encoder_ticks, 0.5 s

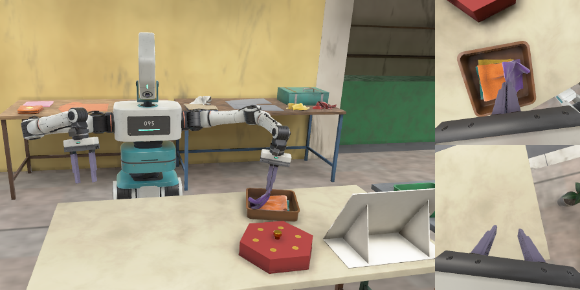R joints 94 62 -72 112 -88 97 71, 466 -274 981, 25 8 -97, -33 -93 -16, 59. L joints 115 62 -121 64 110 -90 -21, 488 504 905, -4 -11 -99, -34 -93 12, 2. Torso joints 286. Base. Camera 2008 -117 1606, -93 23 -30, 23 97 4
3122,2749,1226,3317,1046,3148,2855,59,3359,2755,674,2780,3303,1020,1807,2,286,0,0,2048

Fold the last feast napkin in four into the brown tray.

3122,2749,1226,3317,1046,3148,2855,59,3266,2700,696,2585,3355,1010,1674,0,286,0,0,2048
